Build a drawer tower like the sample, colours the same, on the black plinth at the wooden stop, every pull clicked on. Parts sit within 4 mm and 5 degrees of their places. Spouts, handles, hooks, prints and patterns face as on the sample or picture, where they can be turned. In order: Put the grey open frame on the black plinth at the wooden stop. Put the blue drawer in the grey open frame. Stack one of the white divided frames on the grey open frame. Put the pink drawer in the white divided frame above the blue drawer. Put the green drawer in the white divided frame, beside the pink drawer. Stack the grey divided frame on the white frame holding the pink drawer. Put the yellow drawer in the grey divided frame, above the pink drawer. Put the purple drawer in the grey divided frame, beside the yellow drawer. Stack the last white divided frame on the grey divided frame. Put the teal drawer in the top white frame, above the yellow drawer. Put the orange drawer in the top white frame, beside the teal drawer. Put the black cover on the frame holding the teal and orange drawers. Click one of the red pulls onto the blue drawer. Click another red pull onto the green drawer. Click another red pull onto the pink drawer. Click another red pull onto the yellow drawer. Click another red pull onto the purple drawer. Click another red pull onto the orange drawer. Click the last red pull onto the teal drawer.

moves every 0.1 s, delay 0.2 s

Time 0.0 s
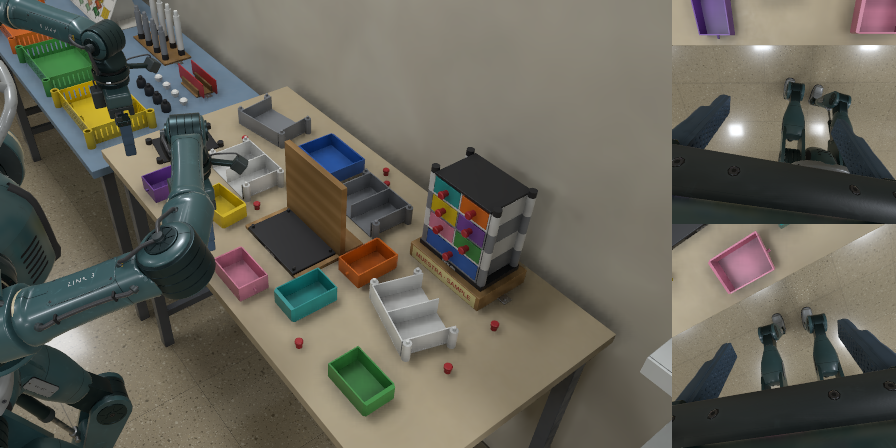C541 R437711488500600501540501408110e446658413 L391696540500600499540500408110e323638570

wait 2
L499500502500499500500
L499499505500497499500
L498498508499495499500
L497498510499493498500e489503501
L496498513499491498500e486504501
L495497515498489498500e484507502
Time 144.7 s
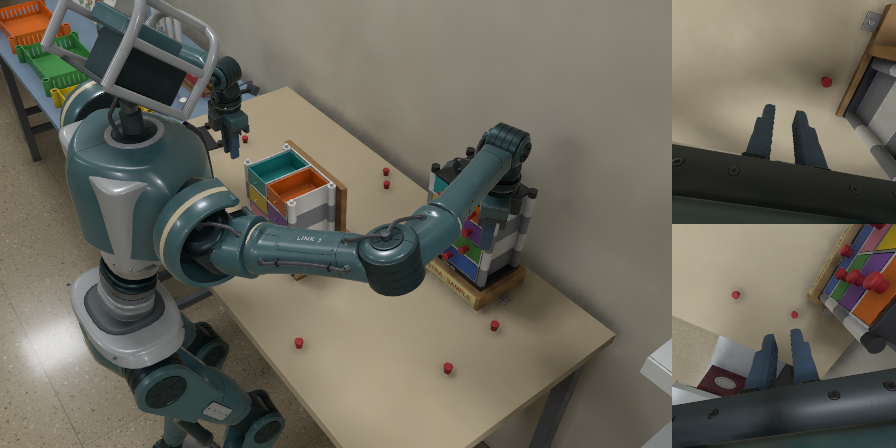C541 R570708479500600501522500598016e520666423 L437736586499600499561500421020e372677621

L483481545495468508500
L478490543496463509500
L475501539499461510500
L471513534501460509500
L467520529503460507500
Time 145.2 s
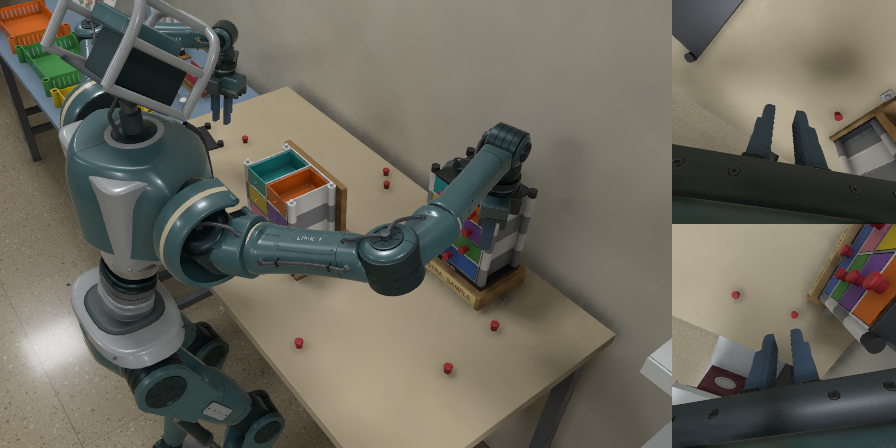C541 R570708479500600501522499598016e520666423 L429727608490599489593506465020e360678618

L461524523506459505500
L457524518508460503500
L452520511509461500500
L449517504510463497500e447516461
L451517499509466496500e450520455
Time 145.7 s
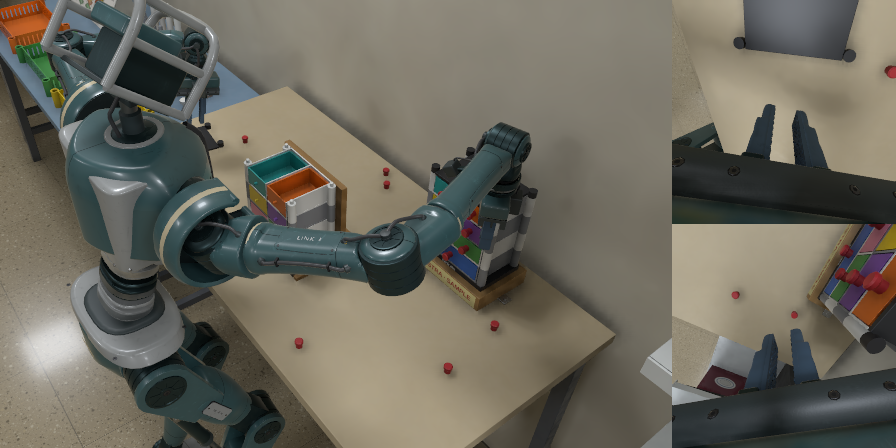C541 R570708479500600501522500598016e520666423 L408739621490599488590514541020e343684611

L456519496507470496500
L467526495505478497500
L478531496503486498500
L489526498501493499500
L496517500
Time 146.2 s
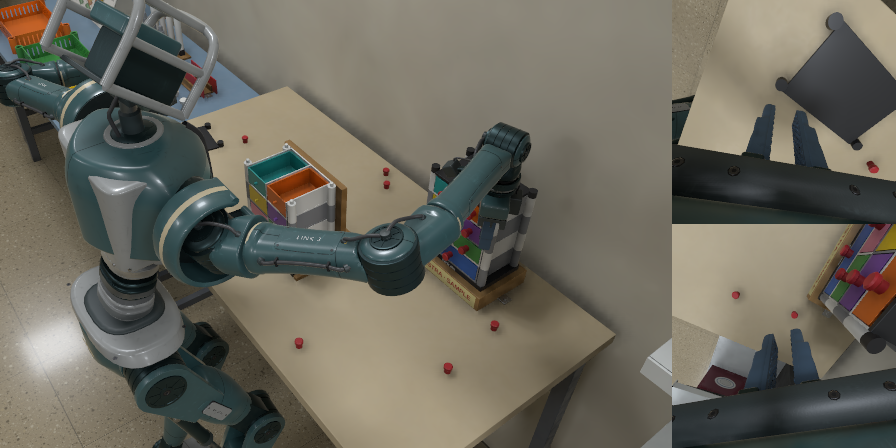C541 R570708479500600501522499598016e520665423 L386750620500600499556501583020e319692589

L499509500
L500503500
hold
hold
L500507501501500500500
L500516502
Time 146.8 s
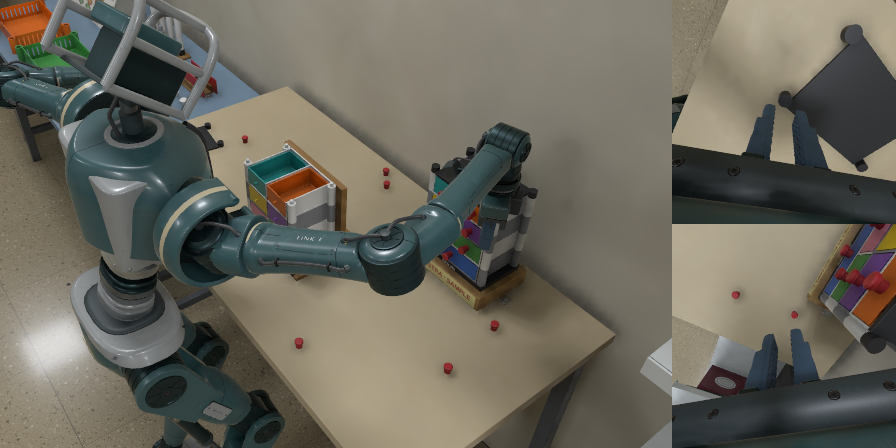C541 R570708479500600501522500598016e520665423 L384757620501600499553500585020e317692586

L499520502e501502502
L500520501
L500515501
L500510500
hold
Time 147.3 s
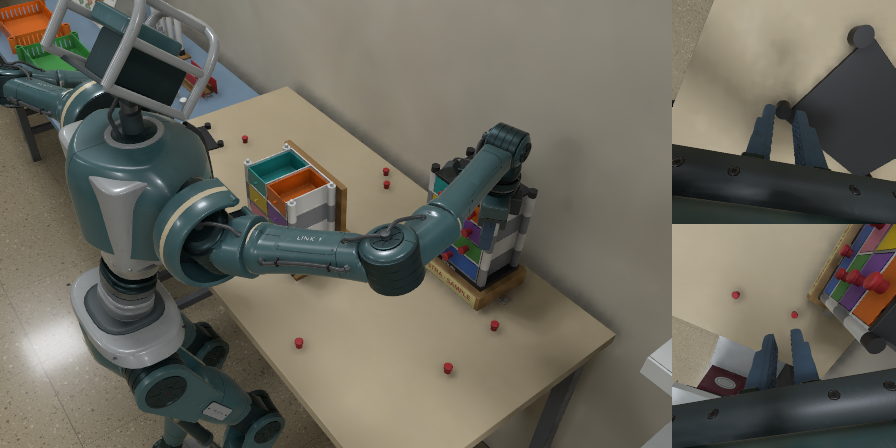C541 R570708479500600501522500598016e520666423 L384765620501600500553500585020e318692587

L500501500
hold
L500500500501500500480
hold
hold
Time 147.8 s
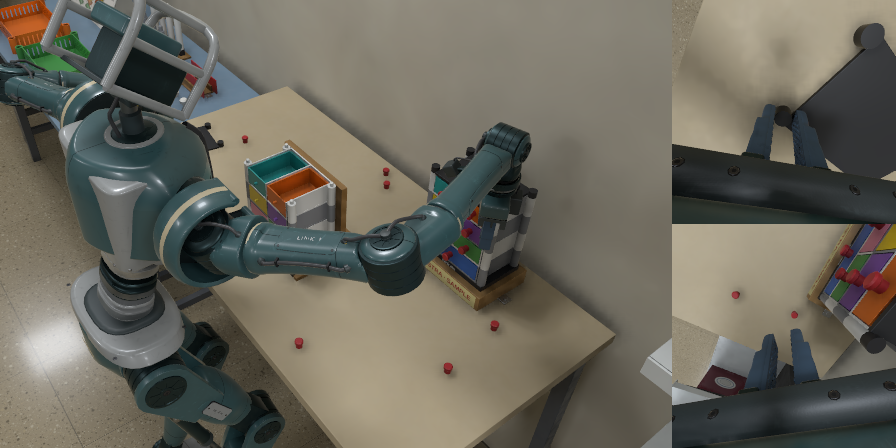C541 R570708479500600501522500598016e520666423 L384767621501600500553500585020e318692588

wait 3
L500497500
L500491500
L500482500
L500472500
L500471500e496503494
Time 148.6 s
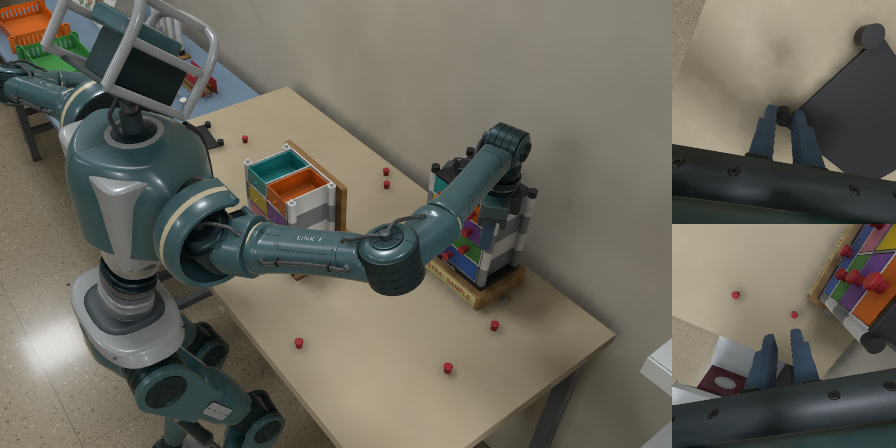C541 R570708479500600501522500598016e520666423 L384766620501600500553499585017e318692588

L500479499e498504496
L500488500e499503498
L500495500
L500499500
hold
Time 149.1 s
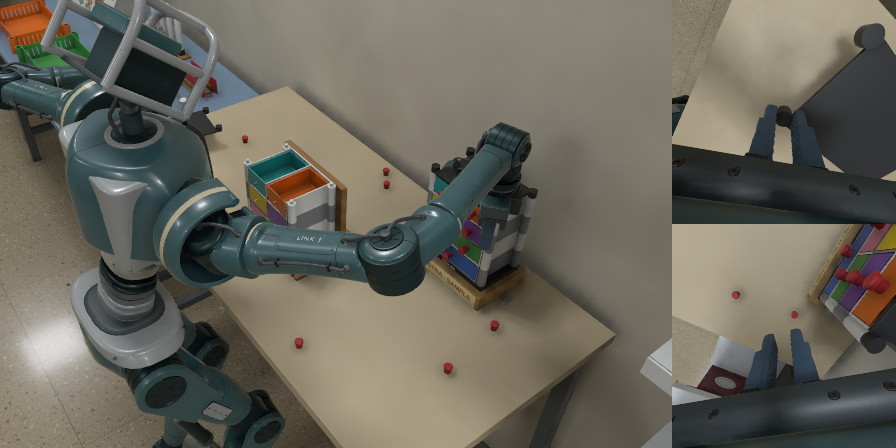C541 R570708479500600501522500598016e520666423 L384754620501600501553499585017e317693585

hold
hold
hold
L500500501
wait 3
L503494497
L507486493
L513473486
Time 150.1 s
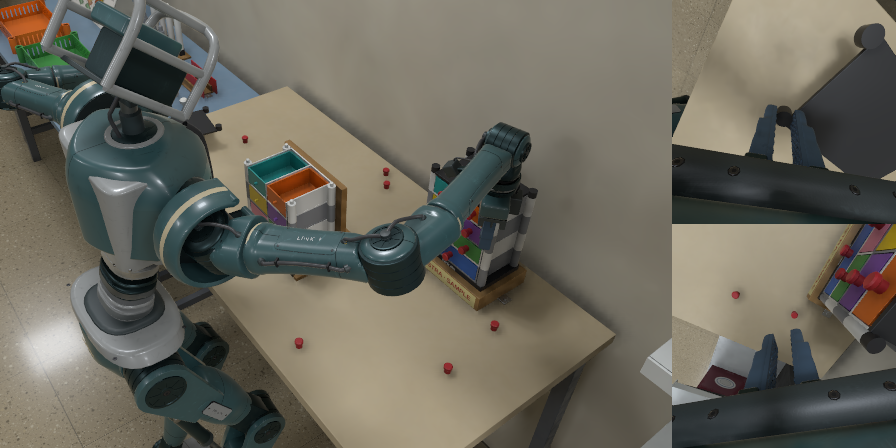C541 R570708479500600501522500598016e520666423 L384754621501600500553499585017e317693585

L518463481499502499500
L522457477499507499500e512501515
L524455474499512500500
L526455473499516500500
L529456471499519499500
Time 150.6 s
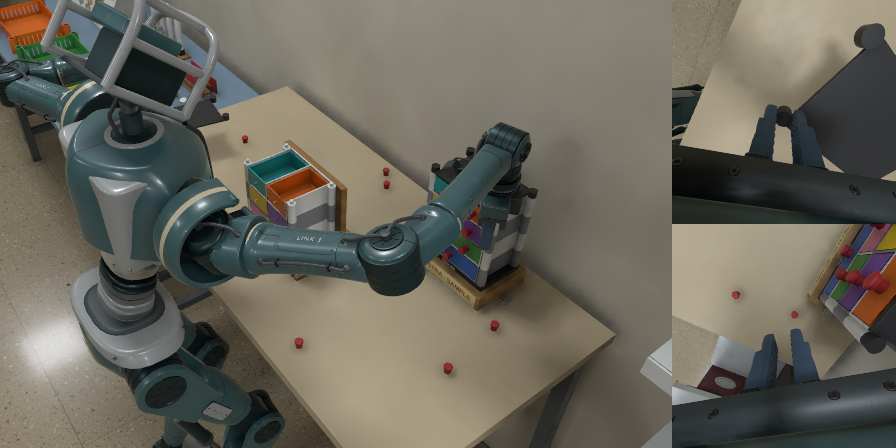C541 R570708479500600501522500598016e520666423 L391738612501600500557499582017e319692589

L531461468499521498500
L533466465499524499500
L536472463499526499500
L539478461500528499500
L541484459500529499500e558466525
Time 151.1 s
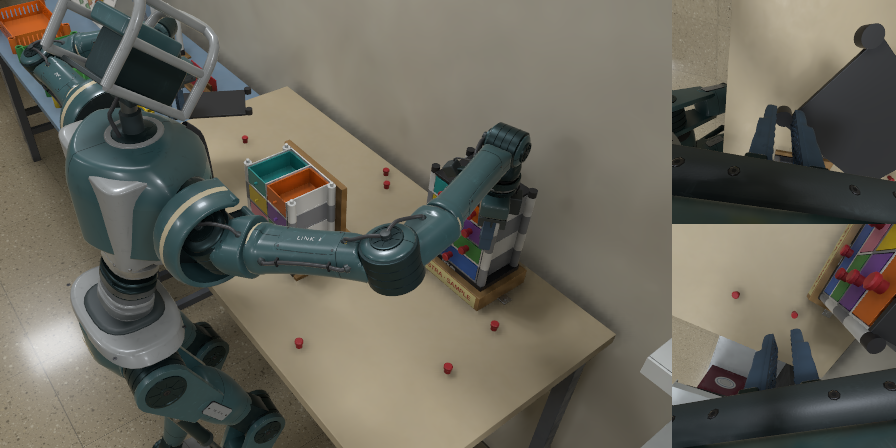C541 R570708479500600500522500598016e520666423 L407716596501600499583500556017e335685606

L542489457500529499500
L542492457500528499500
L543494457500528499500
L543494457500527499500e572474496
L541494457501525500500e570477489
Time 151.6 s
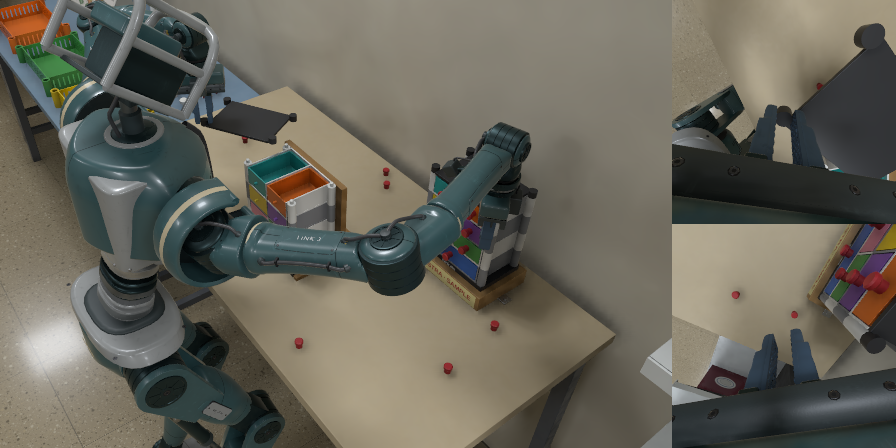C541 R570708479500600500522500598016e520665423 L428708574500600499600500506017e368667619

L537498462501522500500e562484485
L531504470500517499500e547493486
L521509482499510499500e529500491
L512511492e514503497
L505508498
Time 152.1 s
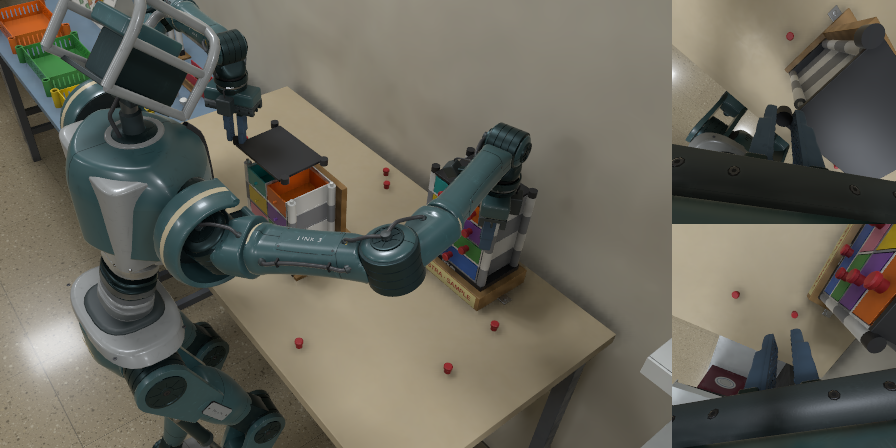C541 R570708479500600501522500598016e520666423 L448706553499600501593501463017e403657613

hold
hold
hold
L502501500
L504504501499500500500
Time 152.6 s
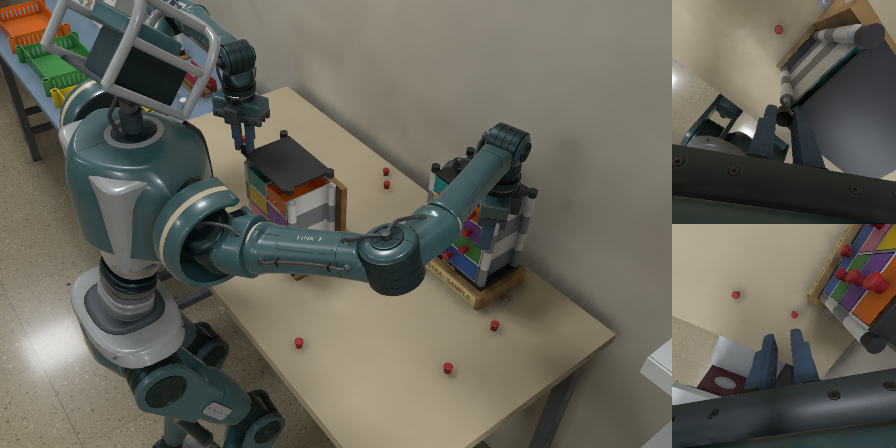C541 R570708479500600501522500598016e520665423 L450710551500600500592500460017e407658613

L503507501
L502508501
L501508500
L500508500
L500509500
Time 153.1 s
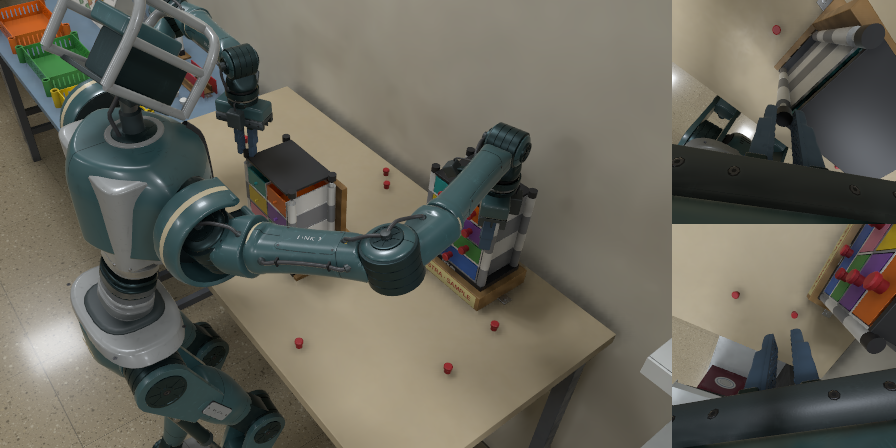C541 R570708479500600501522500598016e520665423 L452713552499600499592500460017e408660613

L500510500
L500511500
L500511500
hold
hold
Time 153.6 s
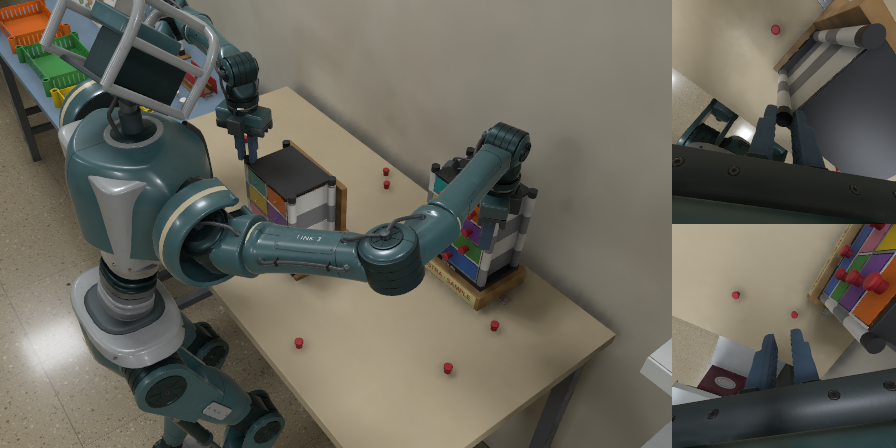C541 R570708479500600501522499598016e520665423 L452717552500600499592500460017e408662614

L500505500
L500503500
L500502500
L500500500
hold
hold
L500500500500500501514
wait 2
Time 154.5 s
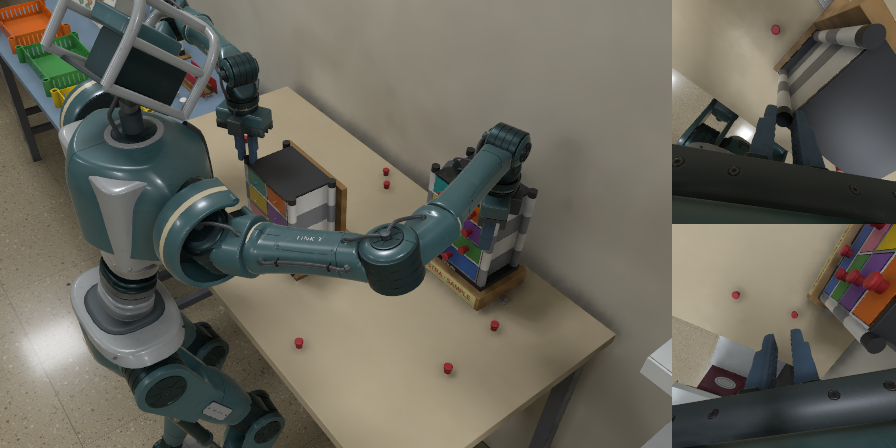C541 R570708479500600501522500598016e520665423 L452717552500600499592500460017e408662614

hold
L500496500500500500504
L500490500
L505486504499496498500
L514485510498489495500
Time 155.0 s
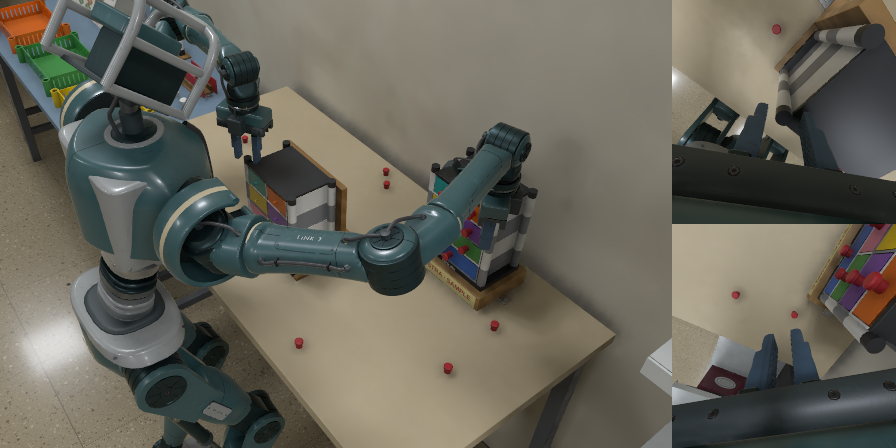C541 R570708479500600501522500598016e520665423 L452716552499600499592500460035e409662614

L526486519497482493500e488497503
L539487529495478492500e489500503
L547491535493476492500e493505504
L550497538492475492500
L550505538492473491500
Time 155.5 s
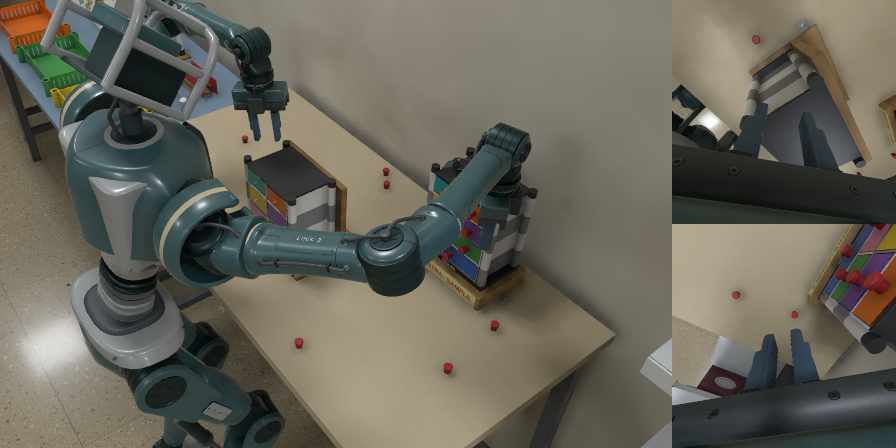C541 R570708479500600501522500598016e520666423 L466708562511599495599488488035e404661615

L550514536490471491500
L547524533489470491500
L544533531488469490500
L542538528488470489500e504523503
L539541526488472490500
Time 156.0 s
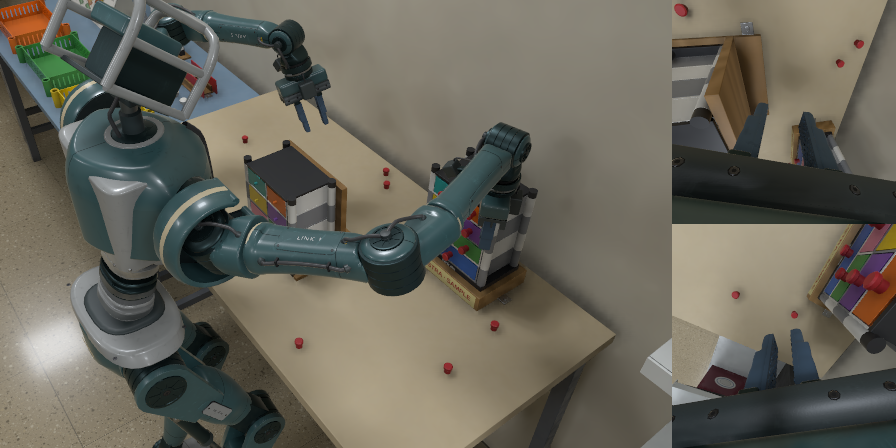C541 R570708479500600501522500598016e520666423 L492715581532594488587477544035e405669617

L539542526487473490500
L539542527487475490500
L540541528487477490500
L541540529487478490500
L539537527486479490500
